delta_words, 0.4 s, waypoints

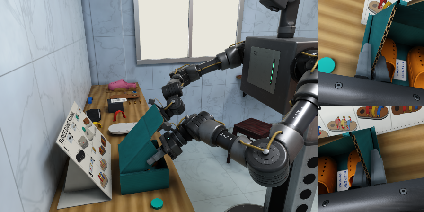R -96 470 936, -80 58 -16, -19 1 98, 3. L -43 480 730, -80 58 -16, -21 -1 98, 3. Base. Camera 611, -1 34 94, 100 2 0

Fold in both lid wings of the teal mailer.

R left 1 down 3 tipright 1 open 23 L left 1 down 2 tipaway 0 open 2 B500500500
